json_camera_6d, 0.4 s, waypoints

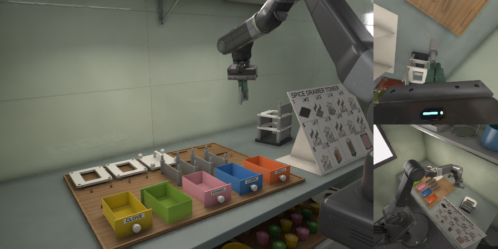R 234 -122 1230, 13 87 47, -91 -7 40, 3. Base. Camera 410, -3 -97 -24
{"arm": {"position": [0.234, -0.122, 1.230], "rotation": [-0.383, 0.481, -0.789, -0.914, -0.073, 0.399], "gripper": 0.003}, "base": [0.000, 0.000, 0.000]}

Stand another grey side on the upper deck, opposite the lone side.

{"arm": {"position": [0.337, -0.140, 1.334], "rotation": [-0.589, 0.459, -0.665, -0.784, -0.125, 0.608], "gripper": 0.000}, "base": [0.000, 0.000, 0.000]}
